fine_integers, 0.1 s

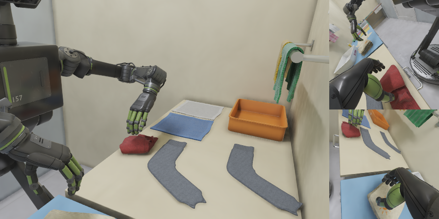R 424 -212 945, 1 0 -100, 70 71 1, 48, tips 15 15 124, 21 78 126, 4 78 125, -13 79 121, -27 81 109. L 380 229 908, 0 -5 -100, 5 100 -5, 80, tips 15 1 124, 21 -94 126, 4 -94 125, -12 -95 121, -28 -96 107. Base. Camera 800 -518 1293, -36 87 -34, 91 40 5
42433,-21198,94453,11904,28989,105,4818,1505,1511,12412,2094,7836,12552,379,7823,12536,-1267,7861,12114,-2739,8094,10935,37955,22881,90759,817,31379,-804,7994,1507,69,12449,2146,-9407,12563,389,-9444,12537,-1220,-9493,12131,-2797,-9579,10671,0,0,0

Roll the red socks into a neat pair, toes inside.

42426,-21210,94453,11906,28994,132,4829,1538,1501,12417,2090,7818,12550,377,7869,12536,-1264,7867,12110,-2755,8115,10944,37927,22551,90996,813,31363,841,7954,1509,-13,12452,2138,-9382,12553,396,-9388,12529,-1210,-9438,12108,-2730,-9546,10661,-2,-4,-2
